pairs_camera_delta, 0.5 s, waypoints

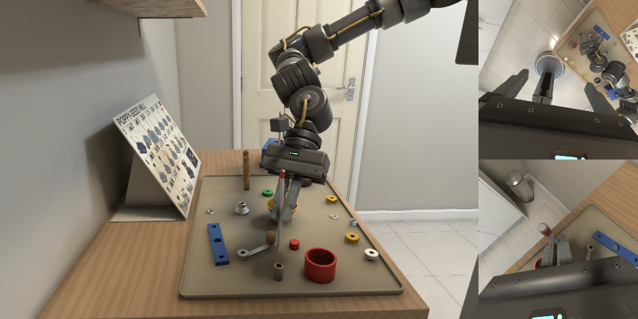R 73 96 552, -32 91 -26, -87 -17 47, 7. L 239 -291 344, 1 94 34, -51 -29 81, 110. Base. Camera 1275, -1 -94 -34

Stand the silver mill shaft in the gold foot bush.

R: position x=+23 y=-94 z=+178 rotation rx=+1.1 ry=+18.6 rz=+5.7 grip=-7 | L: position x=+0 y=+0 z=+0 rotation rx=-0.1 ry=+0.0 rz=+0.0 | base forward=+0 left=+0 turn_left=+0.0
